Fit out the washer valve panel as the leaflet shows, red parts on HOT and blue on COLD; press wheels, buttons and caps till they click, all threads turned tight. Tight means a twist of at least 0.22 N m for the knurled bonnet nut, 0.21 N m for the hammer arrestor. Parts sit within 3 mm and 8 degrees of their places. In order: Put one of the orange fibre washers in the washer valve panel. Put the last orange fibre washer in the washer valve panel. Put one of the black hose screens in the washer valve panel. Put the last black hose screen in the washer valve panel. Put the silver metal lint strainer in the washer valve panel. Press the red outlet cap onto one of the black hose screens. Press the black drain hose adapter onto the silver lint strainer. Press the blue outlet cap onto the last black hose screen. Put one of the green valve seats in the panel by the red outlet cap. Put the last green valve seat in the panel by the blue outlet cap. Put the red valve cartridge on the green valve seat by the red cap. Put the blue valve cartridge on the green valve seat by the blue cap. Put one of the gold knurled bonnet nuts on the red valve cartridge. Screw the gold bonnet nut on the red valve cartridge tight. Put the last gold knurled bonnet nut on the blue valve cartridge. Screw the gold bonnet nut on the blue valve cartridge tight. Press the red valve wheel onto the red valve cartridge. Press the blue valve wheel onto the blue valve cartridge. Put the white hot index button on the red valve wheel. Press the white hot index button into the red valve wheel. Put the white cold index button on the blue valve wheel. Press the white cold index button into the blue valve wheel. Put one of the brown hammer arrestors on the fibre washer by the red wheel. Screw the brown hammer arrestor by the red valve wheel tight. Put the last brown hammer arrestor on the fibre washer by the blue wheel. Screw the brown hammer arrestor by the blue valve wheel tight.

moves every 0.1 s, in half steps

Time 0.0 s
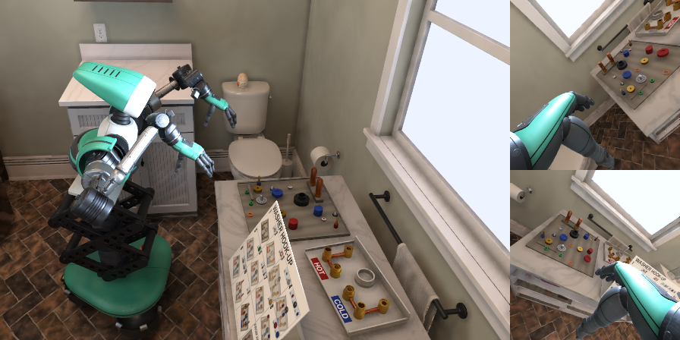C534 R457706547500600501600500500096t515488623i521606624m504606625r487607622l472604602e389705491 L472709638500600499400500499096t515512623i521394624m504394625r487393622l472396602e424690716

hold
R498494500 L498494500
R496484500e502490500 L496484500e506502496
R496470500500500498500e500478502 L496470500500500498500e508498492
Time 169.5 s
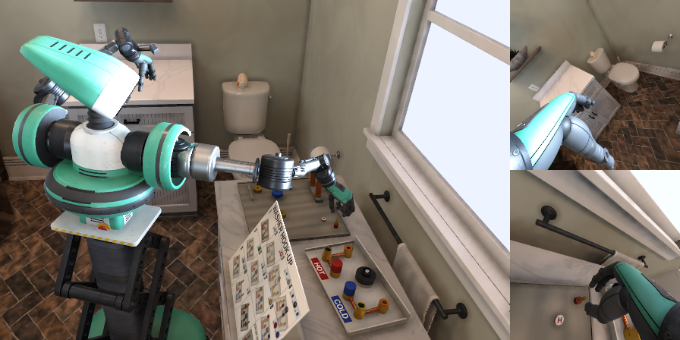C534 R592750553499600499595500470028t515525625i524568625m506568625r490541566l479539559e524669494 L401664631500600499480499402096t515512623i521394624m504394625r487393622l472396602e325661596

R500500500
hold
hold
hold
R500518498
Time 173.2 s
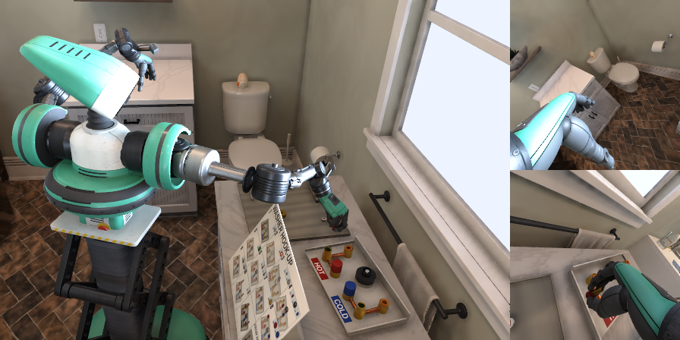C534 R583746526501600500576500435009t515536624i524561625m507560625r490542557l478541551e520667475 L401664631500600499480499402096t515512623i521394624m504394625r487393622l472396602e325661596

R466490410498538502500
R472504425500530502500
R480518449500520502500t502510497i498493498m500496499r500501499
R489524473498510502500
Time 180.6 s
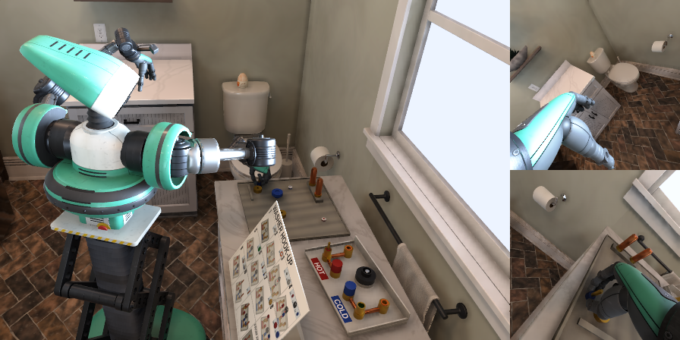C534 R517765616500600500598500521012t515533625i524559626m506560625r490540566l478539559e514679537 L401664631500600499480499402096t515512623i521394624m504394625r487393622l472396602e325661596

Rm500495500
Rm500495500
Rt500504499i500497499m500499499
Rt501509498i500495499m500499499r500500499l501500499
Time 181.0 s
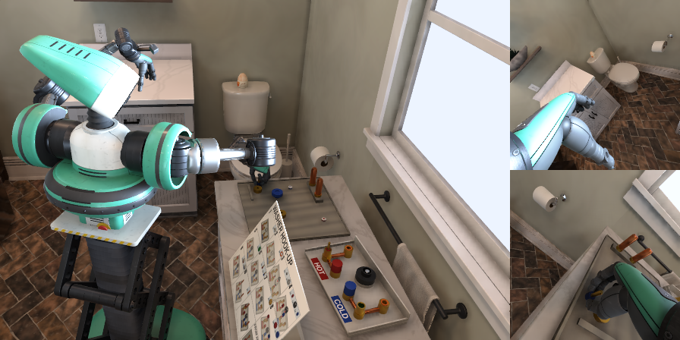C534 R517765616500600500598500521011t515532625i524559626m506558626r490540566l478539559e514679537 L401664631500600499480499402096t515512623i521394624m504394625r487393622l472396602e325661596

Rt501513496i499494498m500497498r500500497l501500497
Rt501514496i499494498m500495498
Rt501509497i499495498m500496498r500500497
Rt501508498r500500497l500500498
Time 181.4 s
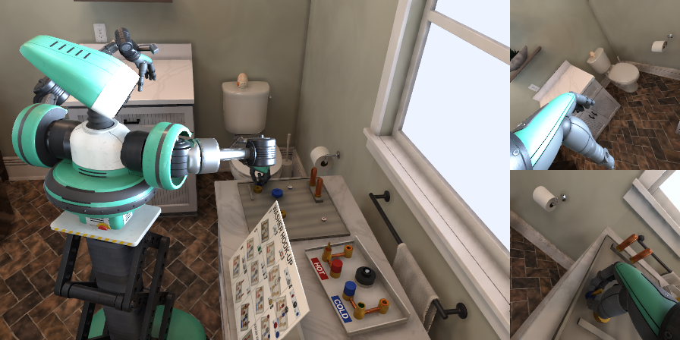C534 R517765616500600500598500521009t514534624i524559626m507558625r490540563l479539557e514679537 L401664631500600499480499402096t515512623i521394624m504394625r487393622l472396602e325661596

Rl500500498
Rr500500497l500500498
Rt502509498r500500497l501501498
hold
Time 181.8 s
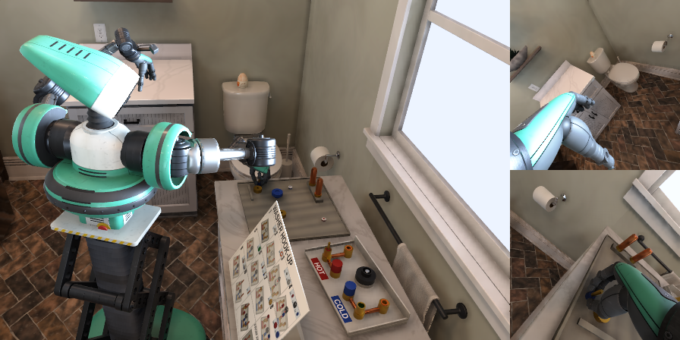C534 R517765616500600500598500521009t515534625i524558625m506558625r490540559l479540554e514679537 L401664631500600499480499402096t515512623i521394624m504394625r487393622l472396602e325661596

R502488492r500501498l500501498
R505468478
R514452457
R526446427t502509497r499501499l500501499
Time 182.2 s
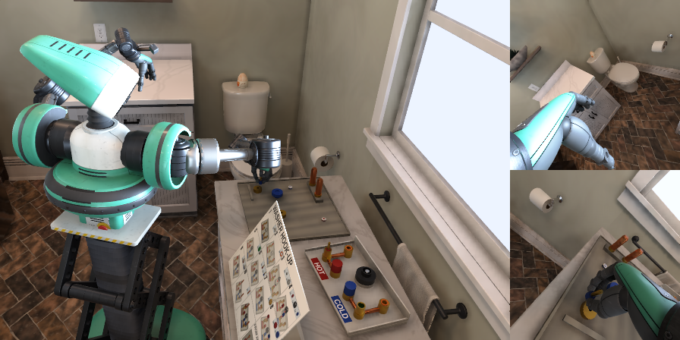C534 R519758609500600500598500521009t515534625i524559625m506558625r490541558l479541552e518676531 L401664632500600499480499402096t515512623i521394624m504394625r487393622l472396602e325661596

R535448406t502510497i498494499
R541454398t502511496i498494498m499495498r500501499l500501499
R545462394498504502500t502512496i498493498r500501499
R547468392498512502500
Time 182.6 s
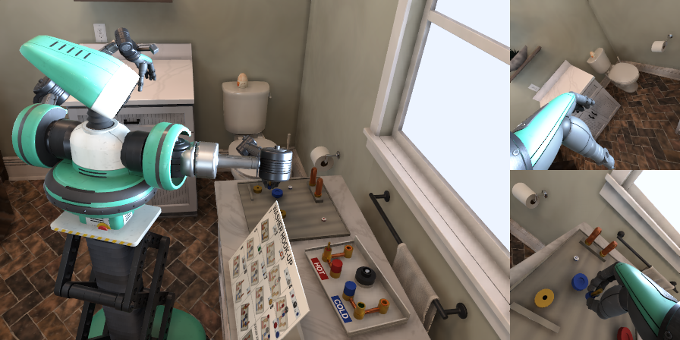C534 R528748587500600500598500519009t515535624i524559626m506557625r490542557l478542551e524671507 L401664631500600499480499402096t515512623i521394624m504394625r487393622l472396602e325661596

R547474392500520500500i499492497r500501499
R547478392500528500500
R549482392498532500500
R549484392498534500500e480492413
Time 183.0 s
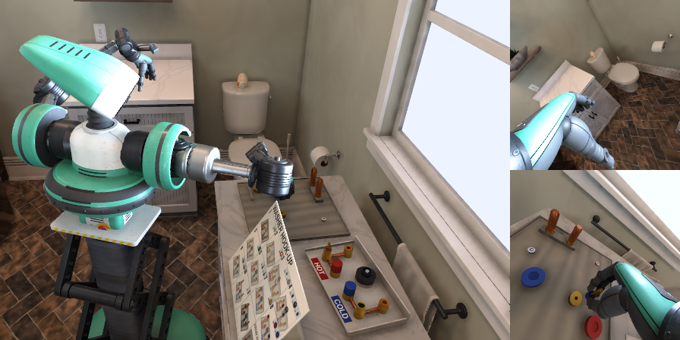C534 R539743563500600500600500498008t515535624i525559626m506557625r490543556l478542551e523667486 L401664631500600499480499402096t515512623i521394624m504394625r487393622l472396602e325661596

R549484392498536500500t502510497i498493498m500497499e476496419
R549486392500538500500t502508498i498494498m501498499e470498424
R551486392500540500500t502510497i498493498
R551492388498540500500t501508498i498493498
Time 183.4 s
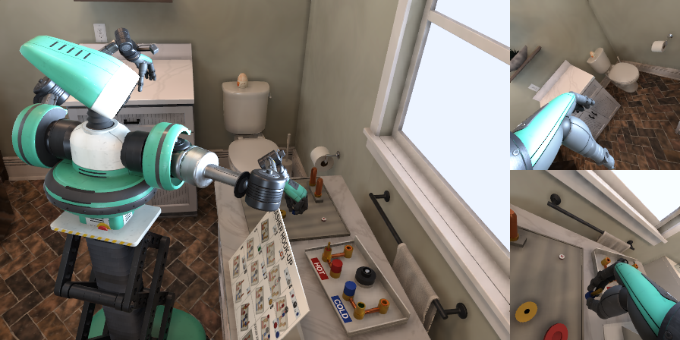C534 R550741539500600500595500469009t515535624i524559626m506557625r490543556l478542551e516665468 L401664631500600499480499402096t515512623i521394624m504394625r487393622l472396602e325661596

R551488392498540500500m500498499
R551490392500540500500
R551492392500542500500e466500454
R551492392498542500500
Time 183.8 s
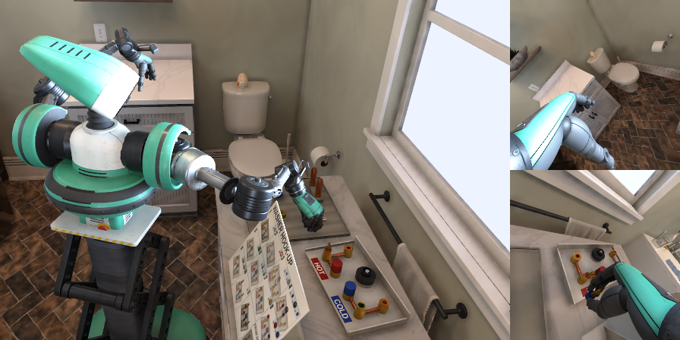C534 R561739515500600500581500441009t515534624i524559626m506557625r490543556l478542551e509664456 L401664631500600499480499402096t515512623i521394624m504394625r487393622l472396602e325661596

R553494390498540500500
R553494390500540500500
R553496392500540500500
R553498392498538500500e489506487
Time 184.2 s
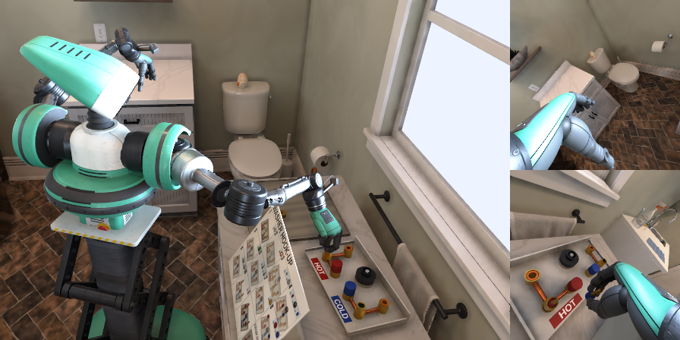C534 R573738491499600500559501420009t515534624i524559626m506557625r490543556l478542551e504663451 L401664631500600499480499402096t515512623i521394624m504394625r487393622l472396602e325661596

R553502392498536500500e494510494
R553504392498536498500t502510497e500508500
R553510392498536498500t502511497i498492497m500497499
R553514396500534500500t502512497
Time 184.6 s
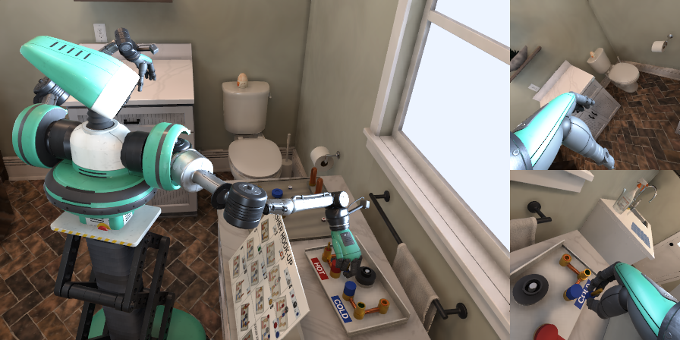C534 R585739467499600500535501406009t515535624i524559626m506557625r490543556l478542551e504665451 L401664631500600499480499402096t515512623i521394624m504394625r487393622l472396602e325661596

R551520408500528500500
R544528424498520498500m500496498
R533534446498512498500t502511496
R519534471
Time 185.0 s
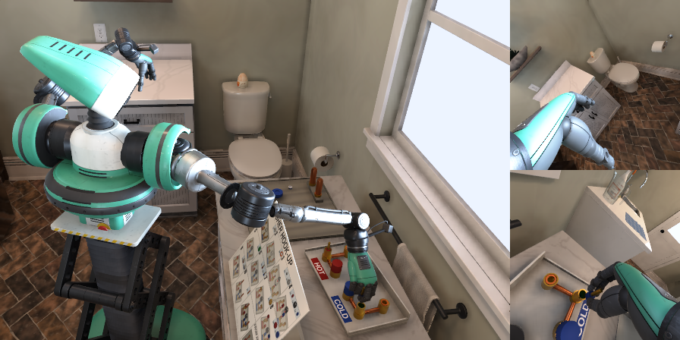C534 R593746452499600501522501402008t515535625i524559626m506557625r490543556l478542551e508669456 L401664631500600499480499402096t515512623i521394624m504394625r487393622l472396602e325661596

R511524488
hold
R500502500
R500500502
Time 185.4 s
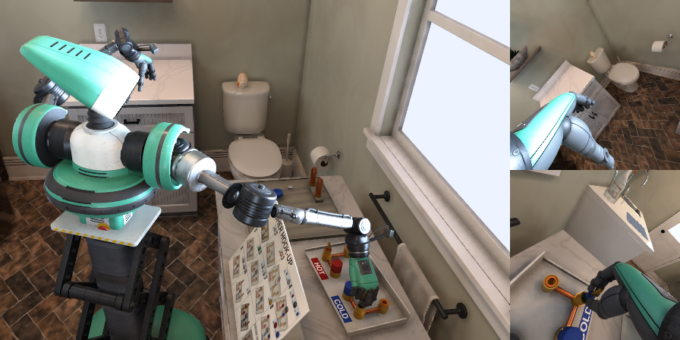C534 R594748451500600500522500403008t515535624i524559626m506557625r490543556l478542551e510670458 L401664631500600499480499402096t515512623i521394624m504394625r487393622l472396602e325661596

hold
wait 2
R500504500
R500508500
R500510500
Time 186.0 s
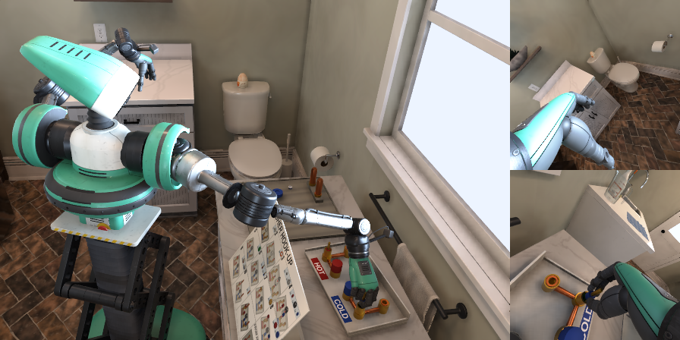C534 R594749451500600500522500403008t515535624i524559626m506557625r490543556l478542551e510670458 L401664631500600499480499402096t515512623i521394624m504394625r487393622l472396602e325661596

R500510500
R500510500
R500510500
R500510500t501508498i499493498m500498499
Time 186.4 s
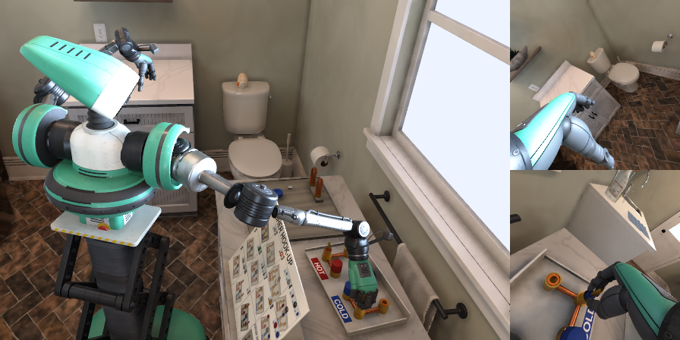C534 R594752451500600500522500403008t515535624i524559626m506557625r490543556l478542551e511671459 L401664631500600499480499402096t515512623i521394624m504394625r487393622l472396602e325661596

R500506500t500503499i500498499m500499499
Rt500499500i500501500m500501500
Rt500499500i499502500m500501500
Rt500498500i499502500m500502500
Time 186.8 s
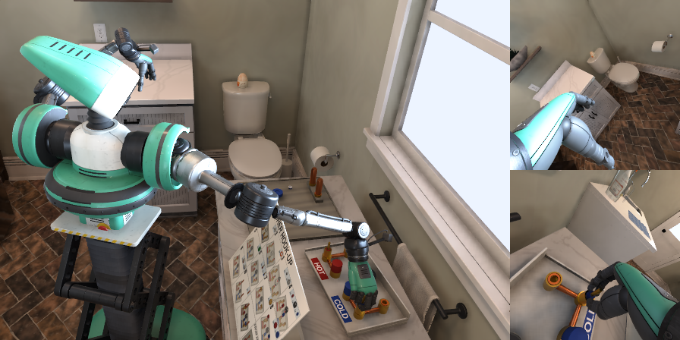C534 R594753451500600500522500403011t515533624i524561626m506558625r490543556l478542551e511671459 L401664631500600499480499402096t515512623i521394624m504394625r487393622l472396602e325661596

Rt500498500i500502500m500503500
Rt500494500i500506500m500507500r500499501l500499501
Rr500498504l500500503
Rt500497500i500504500r500499504l500499504
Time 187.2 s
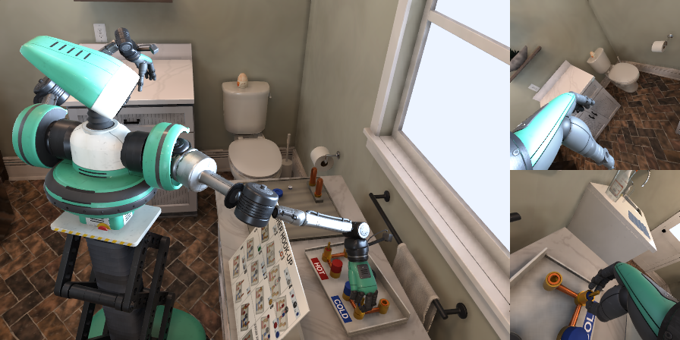C534 R594753451500600500522500403022t515528624i524566626m506564625r490542557l478541552e511671459 L401664631500600499480499402096t515512623i521394624m504394625r487393622l472396602e325661596

Ri500501500r500499507l501497504
Rr500499505l501498505
Rm500501501r500499505
Rr500500502l500500502
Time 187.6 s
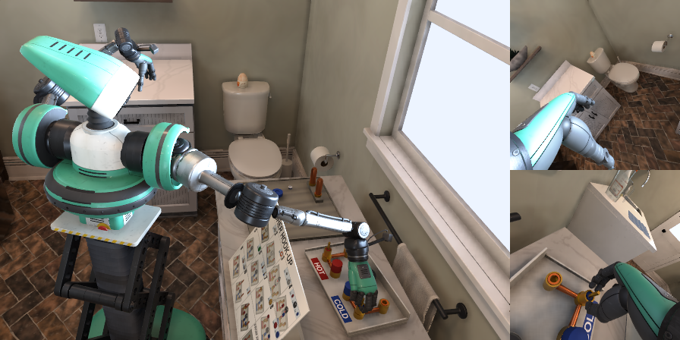C534 R594753451500600500522500403024t515528624i524567626m506566625r490540564l479539558e511671459 L401664631500600499480499402096t515512623i521394624m504394625r487393622l472396602e325661596

Rm500501500r500500502l500500502
hold
R500496500t500498500i500501500m500502500
R498476504t500492500i500507499m500507500
R496454510t500488500i500511499m500512500
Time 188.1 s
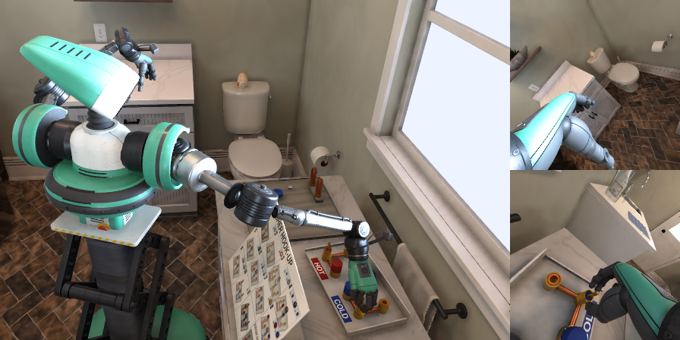C534 R594751451500600500522500403028t514526624i524568626m506569625r490540566l479539560e510670459 L401664631500600499480499402096t515512623i521394624m504394625r487393622l472396602e325661596

R486440535
R477440563500498500500i500506500e489486483
R466454584500492500500
R459474600500484500500
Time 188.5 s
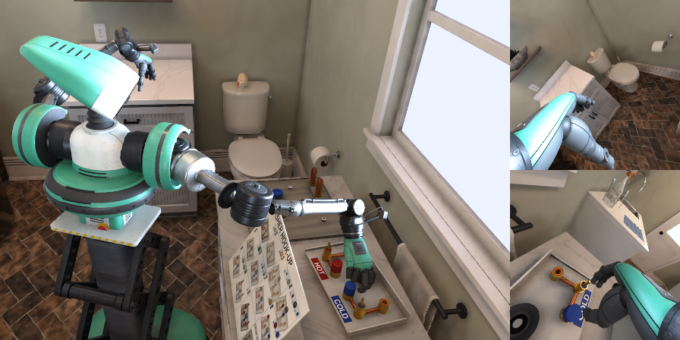C534 R589739464500600500525500403048t514516624i524578625m506579625r490540566l479539560e507667455 L401664631500600499480499402096t515512623i521394624m504394625r487393622l472396602e325661596

R455488604500480500500
R453494606500478502500
R451496604502478502500
R449500606502476502500
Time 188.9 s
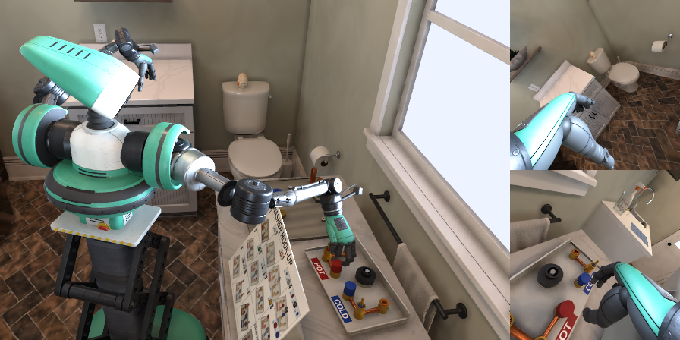C534 R579737486500600500540499408048t514516624i524578625m506579625r490540566l479539560e508665455 L401664631500600499480499402096t515512623i521394624m504394625r487393622l472396602e325661596

R449504604500476502500e515506519
R449504604500476500500
R451506604502474500500
R451508602502474502500
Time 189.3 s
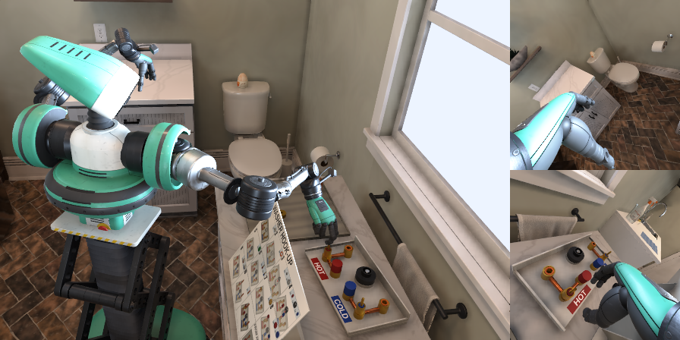C534 R568738509501600500557499418048t514516624i524578625m506579625r490540566l479539560e511665460 L401664631500600499480499402096t515512623i521394624m504394625r487393622l472396602e325661596

R451512600500476502500
R449514600500476500500
R449516600500476500500
R451520600502476502500
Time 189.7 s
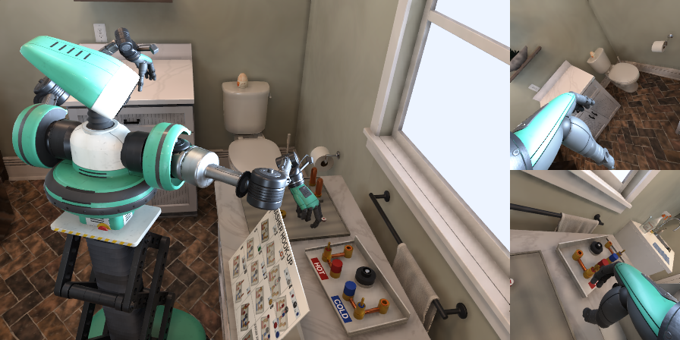C534 R557741531500600499571499429048t514516624i524578625m506579625r490540566l479539560e518666471 L401664631500600499480499402096t515512623i521394624m504394625r487393622l472396602e325661596

R451524600502476502500
R451530598500478500500
R453536592500480500500
R458540586500482500500
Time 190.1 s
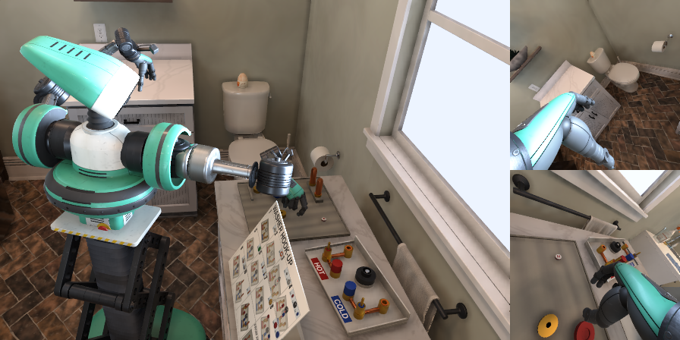C534 R547748553500600499582500442048t514516624i524578625m506579625r490540566l479539560e523668489 L401664631500600499480499402096t515512623i521394624m504394625r487393622l472396602e325661596

R464542572502488500500
R471540557502494500500
R480534537e502504550
R489528519
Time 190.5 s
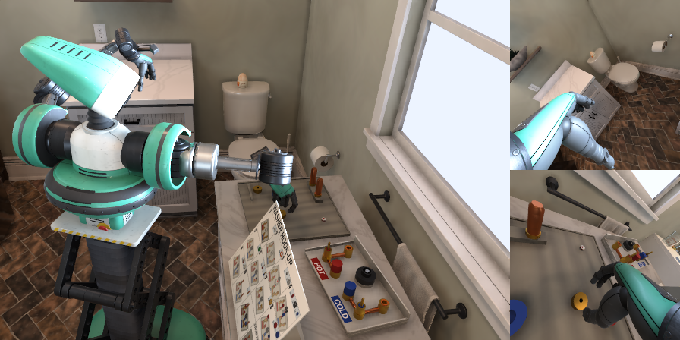C534 R540757566500600499585500447048t514516624i524578625m506579625r490540566l479539560e525671504 L401664631500600499480499402096t515512623i521394624m504394625r487393622l472396602e325661596

R496514510
hold
R500500500500498500500
hold
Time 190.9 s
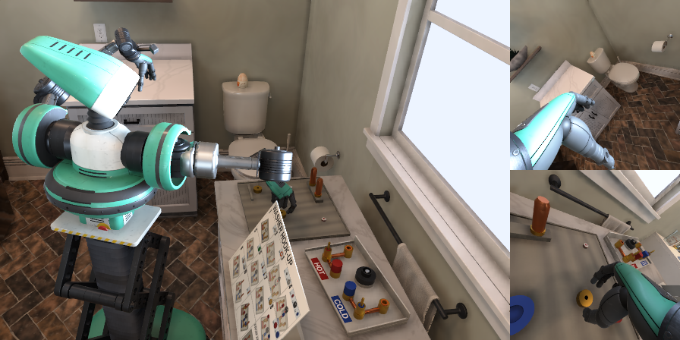C534 R540759567500600500585500448048t514516624i524578625m506579625r490540566l479539560e524671506 L401664631500600499480499402096t515512623i521394624m504394625r487393622l472396602e325661596

R500502498
R500514498
R500528498t501503500i500497500m500497500
R500532498t501504500i500499500m500499500
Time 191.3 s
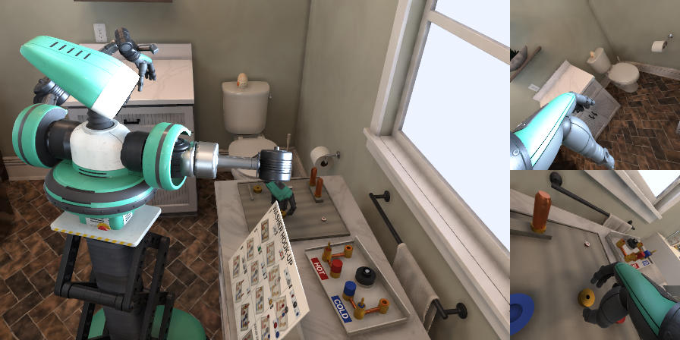C534 R540762567500600499585500448047t515516624i524578625m506578625r490540566l479539560e524671507 L401664631500600499480499402096t515512623i521394624m504394625r487393622l472396602e325661596

R500526500t501509499i500496500m500496499r500500498l500500498
R500514498t500501500i500499500m500499500r499500500l501500500
Rt500506499i500496500m500496500r500500499l500500499
Rt499497500i500499500m500499500r500500501l500500501
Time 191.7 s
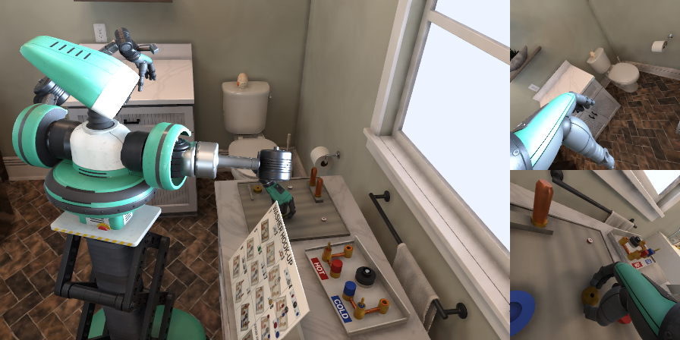C534 R540766566500600500585500448037t515522624i524574625m506574625r490540565l479539559e524672508 L401664631500600499480499402096t515512623i521394624m504394625r487393622l472396602e325661596

Rt500501500i500498500m500498500
Rt500502500i500496500m500496500
hold
Rt500503500i500496500m500496500
Rt500503500i500496500m500496500
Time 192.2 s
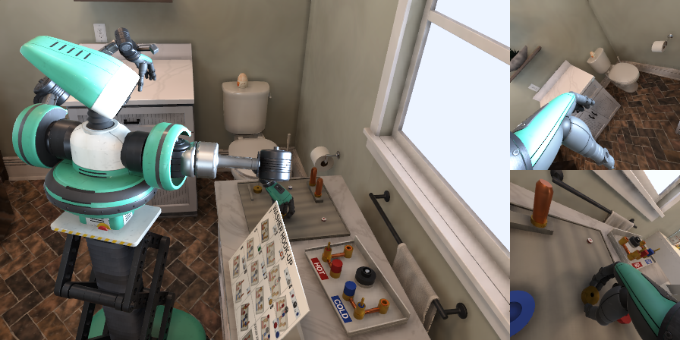C534 R540765566500600500585500448032t515523624i524570625m506570625r490540566l478539560e524672508 L401664631500600499480499402096t515512623i521394624m504394625r487393622l472396602e325661596

Rt500498500i500501500m500496500
Ri500501500m500496500
Rt500501500i500499500m500501500
Rt500507499i500496499m500499499r500500499l501500499
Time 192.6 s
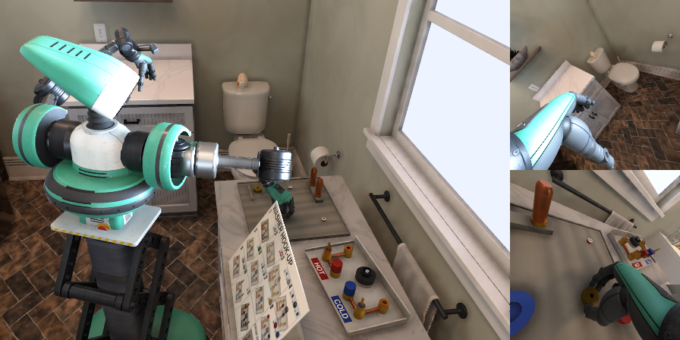C534 R540765566500600500585500448032t515522624i524570625m506568625r490540566l478539560e524672508 L401664631500600499480499402096t515512623i521394624m504394625r487393622l472396602e325661596

Rt500509499i499495499m500498499r500500497l501500497
hold
Rt501508498i499496499m500497499r500500497
Rt501509498i500495499m500496499r500500497l501500497
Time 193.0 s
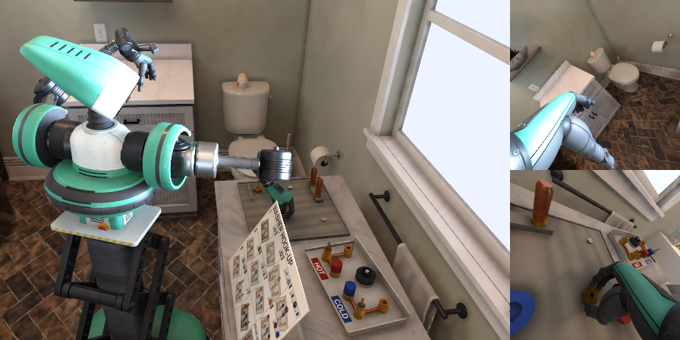C534 R540765566500600500585500448028t515525624i523569625m506567625r490540563l479539557e524672508 L401664631500600499480499402096t515512623i521394624m504394625r487393622l472396602e325661596

Rt501511498i500494499m500495499
Rr500500497
R500496498t501512498i499493499r500500497l500500498
R506480490t501513497i499492498m499494498l500500498
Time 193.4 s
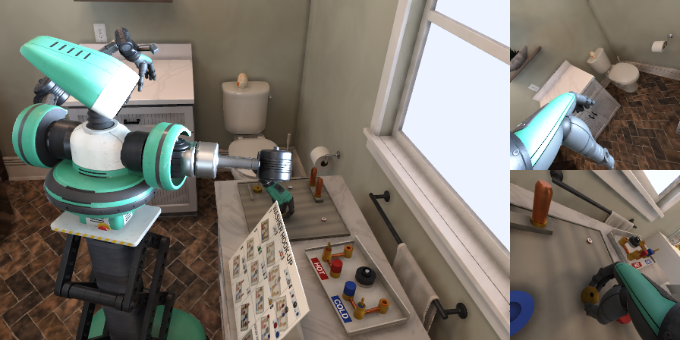C534 R540765566500600499585500448027t515525624i524568625m507567625r490540559l479539554e524672508 L401664631500600499480499402096t515512623i521394624m504394625r487393622l472396602e325661596

R517462477m499493498r500501497
R530448453t501513497i499491498l500501498
R539440434t502515496
R548440422500496500500t502516496i499490498m500493497r499501499
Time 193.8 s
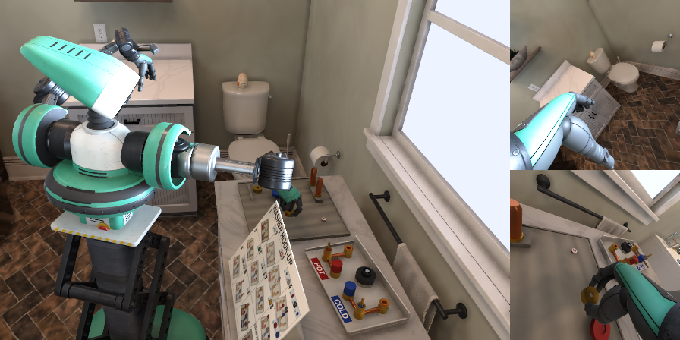C534 R547753555500600500586500448027t515525624i524568625m506566625r491541557l479540552e524669494 L401664631500600499480499402096t515512623i521394624m504394625r487393622l472396602e325661596

R552444416500494500500t502517496m500492497l500501499
R554452413500494500500r499501499
R556458413500494500500r500502499
R556462411500494500500
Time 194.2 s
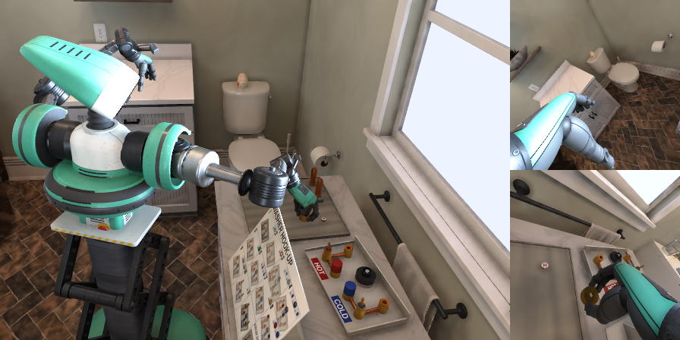C534 R559743536500600500588500453026t515525624i524568626m506566625r490542556l478541551e518666472 L401664631500600499480499402096t515512623i521394624m504394625r487393622l472396602e325661596

R557464409500492500500e456494420
R557470409500492500500
R556478411500494500500
R550492420
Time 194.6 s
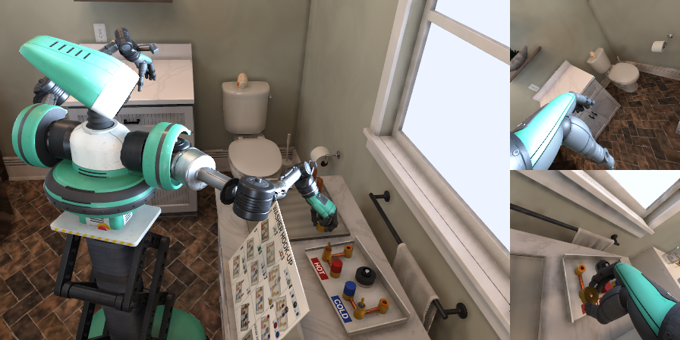C534 R570738518499600500590500457026t515525624i524568626m506566625r490543556l478541551e509664457 L401664631500600499480499402096t515512623i521394624m504394625r487393622l472396602e325661596

R539504436500498498500
R526516459
R513522479
R504516492
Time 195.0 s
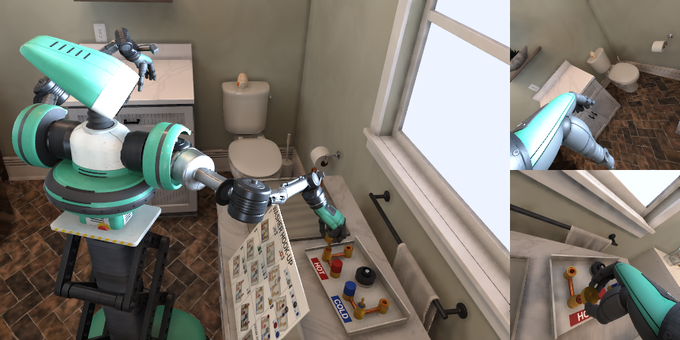C534 R577741508500600500591500458026t515525624i524568626m506566625r490543556l478541551e506663453 L401664631500600499480499402096t515512623i521394624m504394625r487393622l472396602e325661596

hold
hold
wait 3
R500502500
R500504500
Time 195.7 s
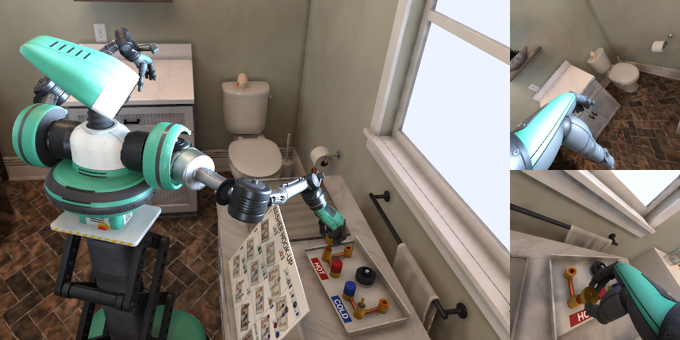C534 R577741508500600500591500458026t515525624i524568626m506566625r490543556l478541551e506663453 L401664631500600499480499402096t515512623i521394624m504394625r487393622l472396602e325661596

R500508498
R500510498
R500510500
R500510500
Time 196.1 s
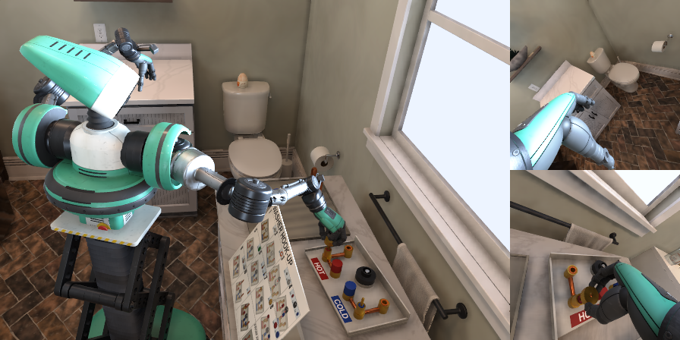C534 R577744508500600500591500458026t515525624i524568626m506566625r490543556l478541551e507663454 L401664631500600499480499402096t515512623i521394624m504394625r487393622l472396602e325661596

R500510500e502508502
R500510502
R498510502
R498510500
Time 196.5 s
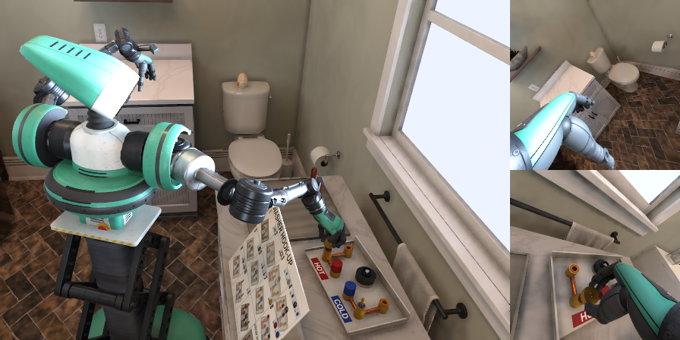C534 R577746508500600500591500458026t515525624i524568626m506566625r490543556l478541551e507664454 L401664631500600499480499402096t515512623i521394624m504394625r487393622l472396602e325661596

R500510500i498489497m500493498l500501500
R500510500
R500510498
R500510498
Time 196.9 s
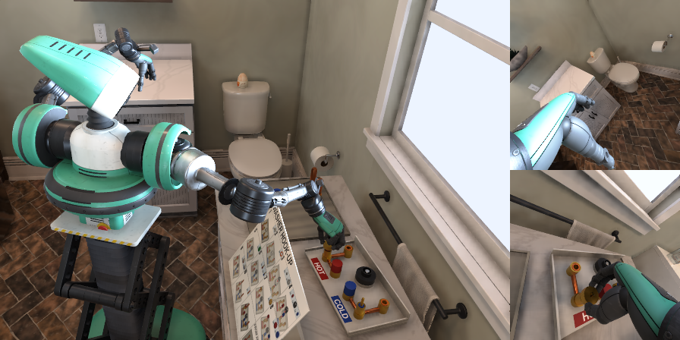C534 R577749508500600500591500458026t515525624i524568626m506566625r490543556l478542551e508665455 L401664631500600499480499402096t515512623i521394624m504394625r487393622l472396602e325661596

R500510500
R500510502
R500510500
R500510500
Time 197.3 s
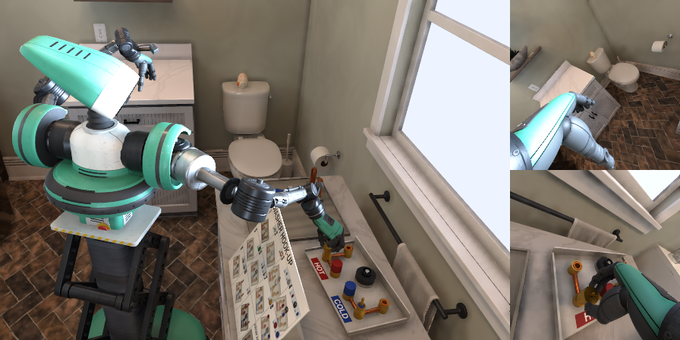C534 R577751508500600500591500458026t515525624i524568626m506566625r490543556l478542551e509665456 L401664631500600499480499402096t515512623i521394624m504394625r487393622l472396602e325661596

R498508500
R500504500
hold
hold
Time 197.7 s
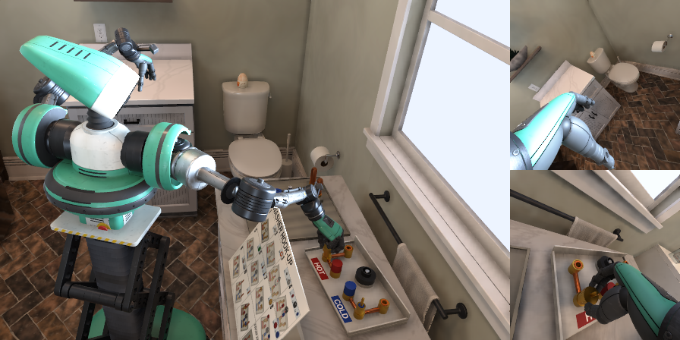C534 R577752508501600500591499458026t515525624i524567625m506565625r490543556l478542551e509665457 L401664631500600499480499402096t515512623i521394624m504394625r487393622l472396602e325661596

hold
R500500500500522502500
R500500502498548502500t501517496i498491498m501495498
R500500502498574500500e534520550
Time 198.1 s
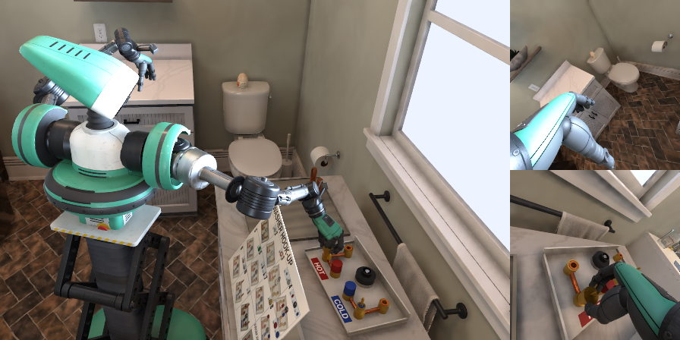C534 R577752508500600499578500437027t514525625i524567625m506566625r490543556l478542551e512666460 L401664631500600499480499402096t515512623i521394624m504394625r487393622l472396602e325661596

R500500502498594500500
R500500502500604500500t503516496
R502500502500604500500
R502500502498584500500i499492498
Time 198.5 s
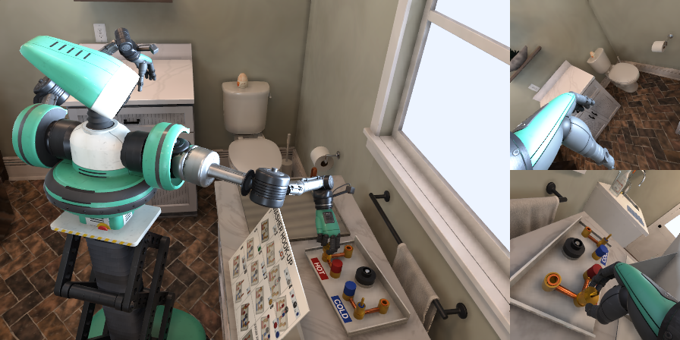C534 R577753508500600500514500401027t513525624i524567626m507566625r490543556l478542551e520669475 L401664631500600499480499402096t515512623i521394624m504394625r487393622l472396602e325661596

R502498502498556500500t503512497i499494498m500496498
R502500500504510500500t501504499i500498499m500498499
R502502498510464502500t500499500i500501500m500501500
R502502496516424505500t500498500i500501500e472502425
